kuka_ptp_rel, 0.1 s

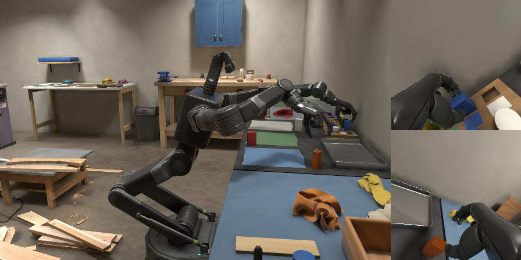R joints 129 65 -89 114 -124 92 -106, 579 -360 138, 22 -13 -97, 83 -49 26, 52, tips 15 13 124, 23 81 126, 6 80 125, -10 40 66, -21 39 60. L joints 115 23 -89 53 66 -53 35, 821 171 80, 25 0 -97, -97 6 -25, 34, tips 15 -22 124, 24 -71 125, 7 -72 126, -10 -41 65, -22 -39 59. Torso joints 105. Base. Camera 320 -1647 459, -17 96 -24, 99 17 -2

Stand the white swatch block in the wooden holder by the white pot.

R: GRIP(52.4)
L: PTP_REL {A1 0.69, A2 -0.30, A3 0.58, A4 -0.68, A5 0.50, A6 -0.83, A7 -0.90}
L: SET_ring({ring_x 0.0, ring_y 1.1, ring_z 0.8})
